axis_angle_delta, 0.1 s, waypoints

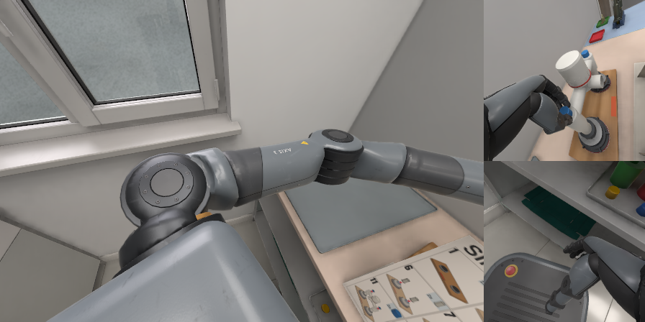R 190 -64 428, -37 37 -85, 90 -9 -43, 96, tips 17 -13 122, 29 106 123, 6 107 125, -18 107 121. L 634 -232 1025, -3 -10 -99, -45 89 -8, 15, tips 15 -30 123, 25 -60 125, 6 -63 124, -14 -42 57. Base. Head 54 46. Camera 97 66 1416, 41 56 -72, 81 -59 0

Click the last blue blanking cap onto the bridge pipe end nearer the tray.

right position: 0.0 0.0 0.0; thumb: 0.0 0.0 0.0; index: 0.0 0.0 0.0; middle: 0.0 0.0 0.0; ring: 0.0 0.0 0.0
left position: 0.1 -0.1 0.2; rotation: -0.57 0.80 0.21 0.2; gripper: 1.5; thumb: 0.0 0.1 0.0; index: 0.0 -0.1 0.0; middle: 0.0 -0.1 0.0; ring: 0.0 0.1 0.0
base: 0.0 0.0 0.1
head: -0.1 0.0
